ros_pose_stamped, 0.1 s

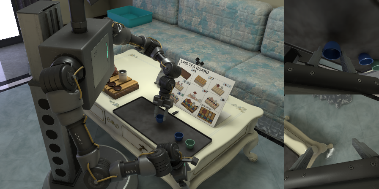R 559 -188 548, 47 14 -87, 13 -99 -9, 110. L 364 260 526, -11 -32 -94, 95 -32 0, 48. Base. Camera 522 -1007 1505, -17 82 -54, 98 21 0
right_pose: {position: {x: 0.5589, y: -0.1878, z: 0.5477}, orientation: {x: -0.965, y: -0.052, z: -0.248, w: 0.062}}
right_gripper: {position: 0.1100}
left_pose: {position: {x: 0.3644, y: 0.2595, z: 0.5255}, orientation: {x: 0.802, y: 0.572, z: -0.138, w: 0.101}}
left_gripper: {position: 0.0482}
base: {forward: 0.0000, left: 0.0000, turn_left: 0.000}

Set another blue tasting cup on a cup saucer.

right_pose: {position: {x: 0.5581, y: -0.1886, z: 0.5475}, orientation: {x: -0.965, y: -0.052, z: -0.248, w: 0.061}}
left_pose: {position: {x: 0.3200, y: 0.2948, z: 0.5324}, orientation: {x: 0.792, y: 0.586, z: -0.139, w: 0.103}}
left_gripper: {position: 0.0462}
